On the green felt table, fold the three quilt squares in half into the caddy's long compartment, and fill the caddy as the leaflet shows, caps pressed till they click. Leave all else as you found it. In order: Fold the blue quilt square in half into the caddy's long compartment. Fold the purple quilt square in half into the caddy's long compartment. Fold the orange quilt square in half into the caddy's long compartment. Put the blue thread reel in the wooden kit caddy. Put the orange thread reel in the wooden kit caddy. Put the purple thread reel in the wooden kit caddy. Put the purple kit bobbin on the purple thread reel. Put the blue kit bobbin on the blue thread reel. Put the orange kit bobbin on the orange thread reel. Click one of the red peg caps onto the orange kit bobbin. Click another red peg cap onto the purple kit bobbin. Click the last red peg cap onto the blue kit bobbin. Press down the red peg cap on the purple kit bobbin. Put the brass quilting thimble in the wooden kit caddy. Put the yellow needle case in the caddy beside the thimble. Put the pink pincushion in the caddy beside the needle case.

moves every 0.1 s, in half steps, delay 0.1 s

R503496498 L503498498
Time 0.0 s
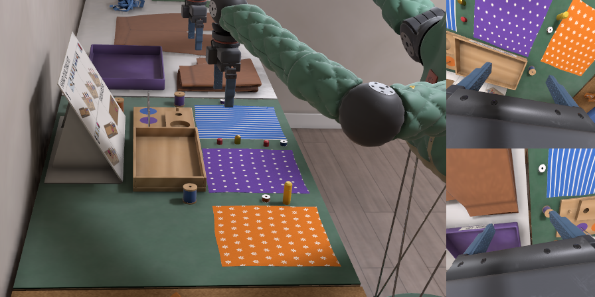C526 R489684820500600500521500402110e602601873 L510668665500600500521500402110e578630559

hold
R503496501
R504496502
R507494503
R508494505
R509494506
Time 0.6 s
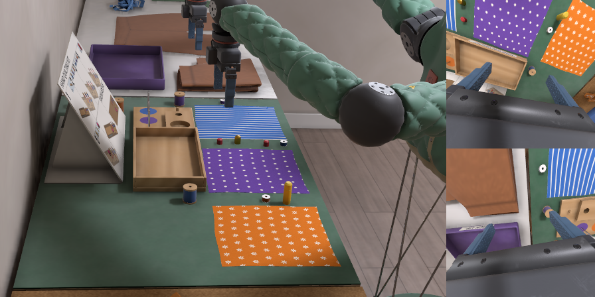C526 R490684821500600500521500402110e603601874 L510668665500600500521500402110e578630559

R509494506501498502500e490492492
R510494508e492488491 L502496499
R511492510
R512494511
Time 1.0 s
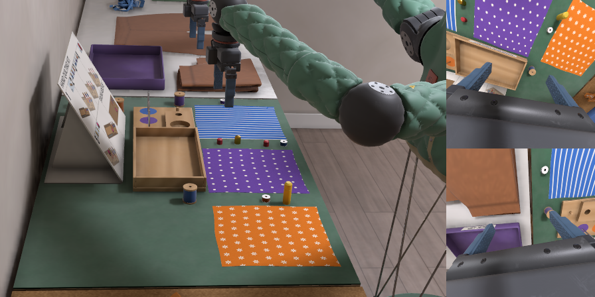C526 R491683822499600500522500402110e605601874 L510668665500600500521500402110e578630559

R512494511500498500500e494494494
R515492512e496488493
R516492514502498499500
R516492514
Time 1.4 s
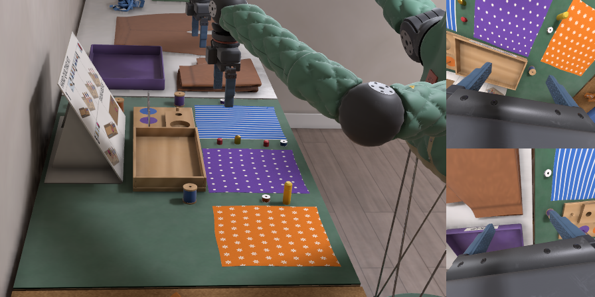C526 R493683825499600500523500403110e608601876 L510668665500600500521500402110e577630559

R517496516500498500500e500500500
R518496517500496500500e503498501
R519494519e503498501
R518494517500498500500e506498501
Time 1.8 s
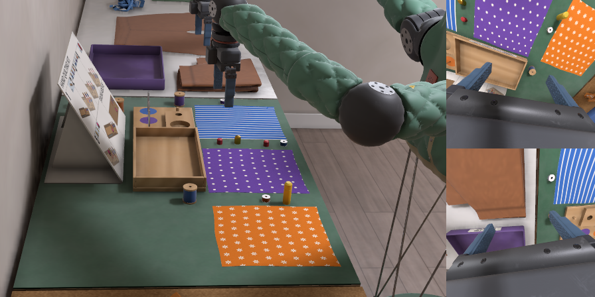C526 R496683829500600500525501403110e611602878 L510667665500600500521500402110e577630559

R520496518500496500500e506498501
R522496517500496500500e506498501
R522496517500496500500e507502503
R522498517500496500500e505506504
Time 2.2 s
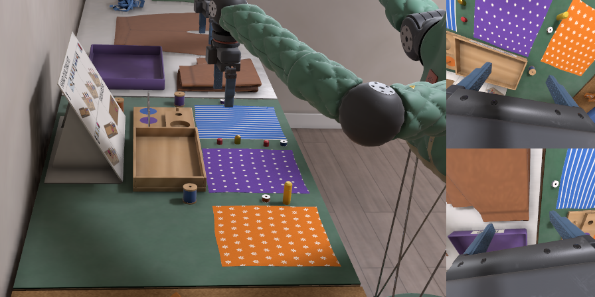C526 R500682833500600500528500404110e617604880 L510667665500600500521500402110e577630559

R522500517500496500500e505506504
R524500516500496500500e508506505
R524500516500494500500e506510506
R523500514499494498500e506512506
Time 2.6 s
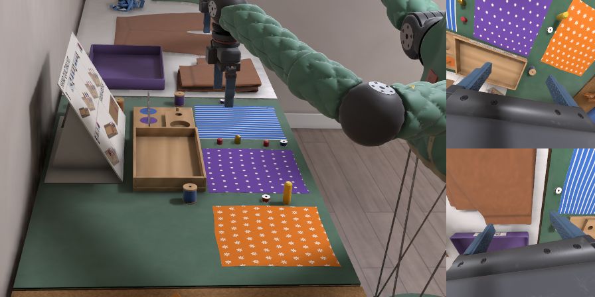C526 R504683836500600500531500405110e621605882 L510668665500600500521500402110e577630559

R525502513499494498500
R525504510497494499500
R524504509498494501500e508520509
R524506509500494500500e505530511
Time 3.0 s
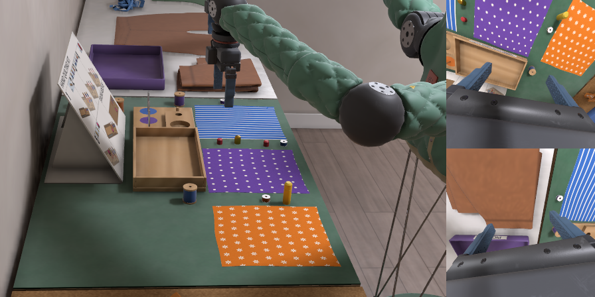C526 R508684839500600498535498406110e626607884 L510668665500600500521500402110e577630559

R525508506499492498500e502532511
R524510504497492499500e505536511
R522508501497492499500e502536511
R522508501497490499500e503542512
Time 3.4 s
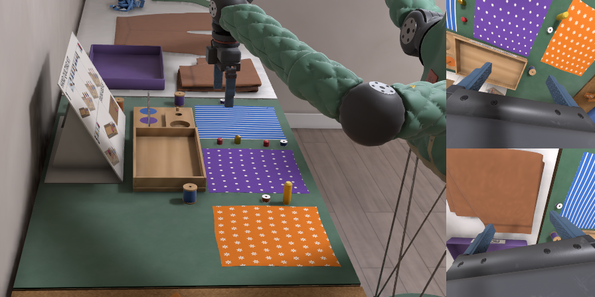C526 R513687841501600497540497408110e630611886 L510668665500600500521500402110e577630559

R521510499497490499500e500544512
R520512495497490499500e501550513
R519510493497490499500e497548511
R518510491497490499500e497548511
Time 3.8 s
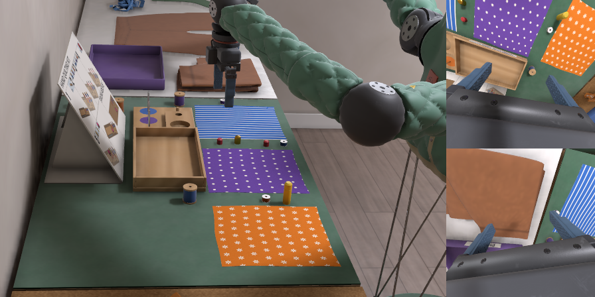C526 R517690841501600494547494412110e634617889 L510667665500600500521500402110e577630559

R517512489497488499500e495552510
R516512488497488499500e495554510
R517512485497488499500e494550509
R514512482497486502500e490550506
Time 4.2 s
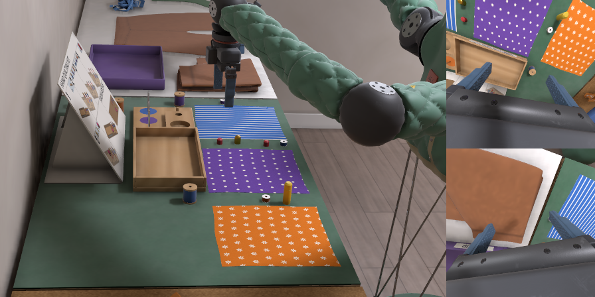C526 R520693839502600492554492416110e636622890 L510668665500600500521500402110e577630559

R512512481497486502500e490548506
R511510479497486499500e487548506
R512508478497486499500e482540502
R510510475497486499500e486542504
